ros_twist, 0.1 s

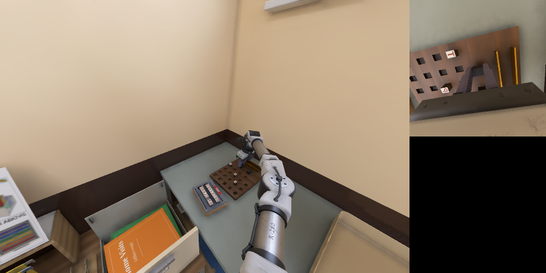R 970 49 844, 11 16 -98, 85 -53 1, 25. Base. Camera 255 32 1427, 82 30 -49, 35 -94 0

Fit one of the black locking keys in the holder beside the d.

twist: {linear: {x: -0.033, y: 0.022, z: 0.130}, angular: {x: 0.00, y: 0.00, z: 0.00}}
gripper: {position: 0.000}
cmd_vel: {linear: {x: 0.000, y: 0.000}, angular: {z: 0.00}}
